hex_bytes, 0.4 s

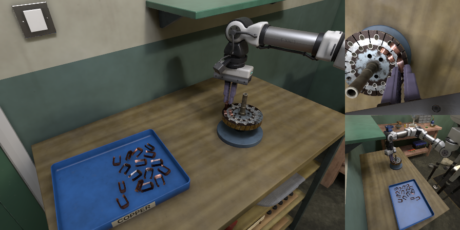R 173 404 647, -5 100 -6, -85 -1 52, 7. Base. Camera 522, -3 58 81, 100 5 0

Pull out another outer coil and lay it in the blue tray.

AAA88F67D7AA70D7F7FFF800800800
